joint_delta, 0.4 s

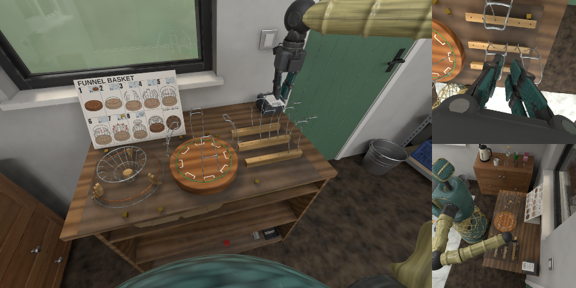R joints 139 53 47 103 -62 -84 44, 704 -347 1121, -2 1 -100, -10 -99 -1, 17. Torso joints 607. Base. Head -9 44. Camera 131 -14 1458, 71 -11 -70, -16 -99 0

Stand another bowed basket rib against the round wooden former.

R478507492518476525516500 B500500500
